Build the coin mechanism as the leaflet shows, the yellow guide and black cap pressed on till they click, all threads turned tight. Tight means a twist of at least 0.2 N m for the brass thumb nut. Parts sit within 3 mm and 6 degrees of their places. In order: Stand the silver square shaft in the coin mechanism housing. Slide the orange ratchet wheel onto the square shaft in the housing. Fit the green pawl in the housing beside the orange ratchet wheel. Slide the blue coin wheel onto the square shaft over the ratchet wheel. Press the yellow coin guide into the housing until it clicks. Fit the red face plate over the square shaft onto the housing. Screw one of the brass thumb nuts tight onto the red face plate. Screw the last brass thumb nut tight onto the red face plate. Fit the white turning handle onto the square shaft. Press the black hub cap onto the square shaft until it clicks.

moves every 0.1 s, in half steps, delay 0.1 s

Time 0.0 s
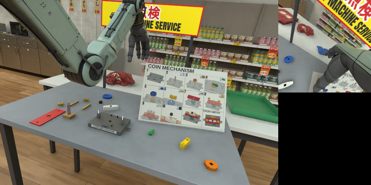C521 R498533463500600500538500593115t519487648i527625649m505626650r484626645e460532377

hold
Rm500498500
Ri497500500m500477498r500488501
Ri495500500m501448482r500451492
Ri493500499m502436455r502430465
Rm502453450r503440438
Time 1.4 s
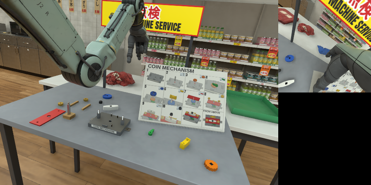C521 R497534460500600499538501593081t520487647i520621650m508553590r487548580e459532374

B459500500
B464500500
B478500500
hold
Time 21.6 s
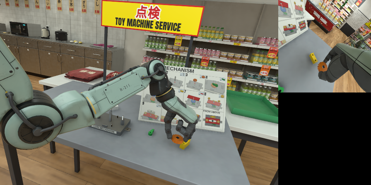C521 R542587379501600500599499483023t519527649i520584650m508554576r486551567e448549324

R396474556501476502500
R398474555501476502500
R398476555499476503500
R398478555499476503500
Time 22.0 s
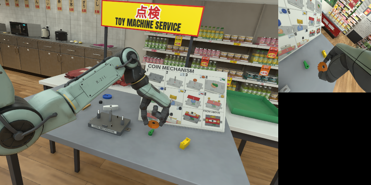C521 R520581391501600500600499501023t519527649i520584650m508554576r486551567e438551322

R399480557501476502500
R399484557501476502500
R398488555501476502500
R402494553501478502500
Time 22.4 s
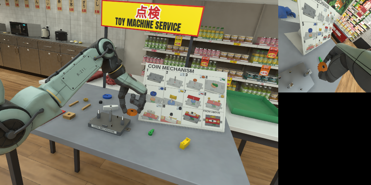C521 R498576403501600500598499519023t519527649i520584650m508554576r486551567e432552322

R417502548501480502500
R436508538499484503500
R462514522500490504500
R483514511502494504500
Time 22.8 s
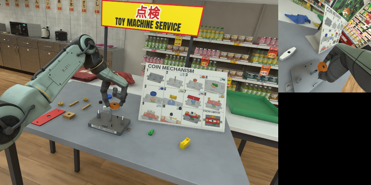C521 R479576413501600500594499533023t519527649i520584650m508554576r486551567e428552323

R495510503
hold
hold
hold
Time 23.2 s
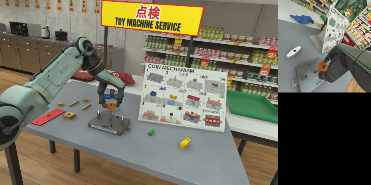C521 R477578414500600500594500535023t519527649i520584650m508554576r486551567e427553322

R499502498
R498506496
R496508497
R497510499
R500510500
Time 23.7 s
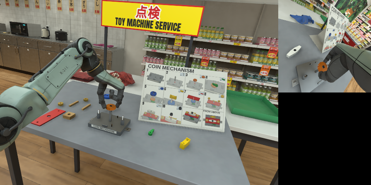C521 R477579414499600500594500535023t519527649i520584650m508554576r486551567e427553322

R500510500
R500510500
R500510500
R500510500
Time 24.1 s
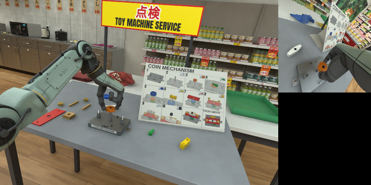C521 R477582414500600500594500535023t519527649i520584650m508554576r486551567e427553321

R500510500
R500510500
R500510500
R500510500
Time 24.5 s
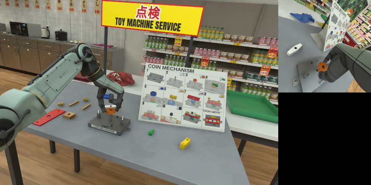C521 R477584414499600500594500535023t519527649i520584650m508554576r486551567e426553320

R500510500
R500510500
R500510500
R500510500
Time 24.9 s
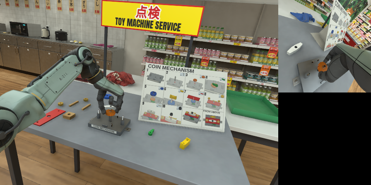C521 R477586414499600500594500535023t519527649i520584650m508554576r486551567e426553319

R500510500
R500510500
R500512500
R500512500
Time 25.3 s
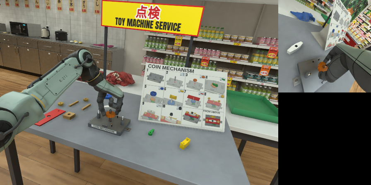C521 R477589414500600500594500535023t519527649i520584650m508554576r486551567e426553319

R500510500
R500510500
R499510498
R499510498
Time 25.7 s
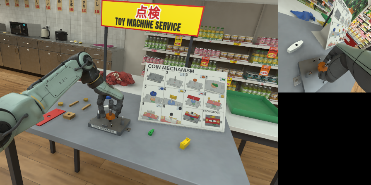C521 R477591414500600500594500535023t519527649i520584650m508554576r486551567e426554318

R500510500
R501510502
R500510500
R500510500
